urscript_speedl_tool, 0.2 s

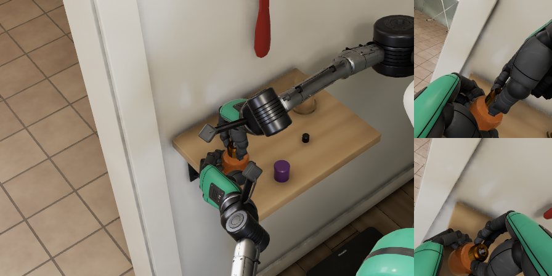R -6 997 872, -3 100 3, -38 -4 93, 22, tips 15 24 125, 25 61 126, 7 61 125, -10 42 57, -22 41 51. L -8 1044 873, 38 40 84, 91 2 -42, 44, tips 15 -13 124, 20 -72 125, 4 -73 125, -12 -73 121, -27 -88 109. Camera 1083, -4 74 67, 100 6 0

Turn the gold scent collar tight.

speedl(in_tool([0.000, -0.001, -0.001, 0.00, 0.00, 0.00]), a=5) # right
rq_move(236) # right
set_thumb([-0.001, -0.035, 0.009]) # right
set_index([0.001, 0.021, 0.007]) # right
set_middle([-0.002, 0.013, 0.004]) # right
set_ring([0.000, 0.006, -0.005]) # right
set_little([0.000, 0.000, 0.000]) # right
speedl(in_tool([0.000, 0.000, 0.001, 0.00, 0.00, 0.00]), a=5) # left
rq_move(177) # left
set_thumb([0.000, 0.000, 0.000]) # left
set_index([0.000, 0.000, 0.000]) # left
set_middle([0.000, 0.000, 0.000]) # left
set_ring([0.000, 0.000, 0.000]) # left
set_little([0.000, 0.000, 0.000]) # left
